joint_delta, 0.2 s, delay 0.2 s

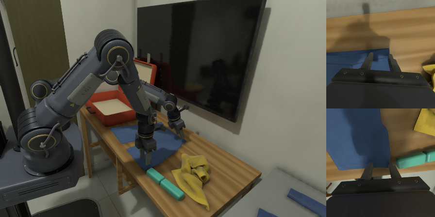R joints -5 41 -4 112 -34 32 24, 425 -188 41, 0 0 -100, 12 -99 0, 45. L joints -25 82 -4 40 -29 48 37, 693 -73 45, 37 -1 -93, -4 -100 0, 44. Torso joints 494. Base. Camera 157 -807 581, 45 80 -39, 88 -47 6

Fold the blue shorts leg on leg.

R499500499501500499501500 L501503500497500499500500 B500500500
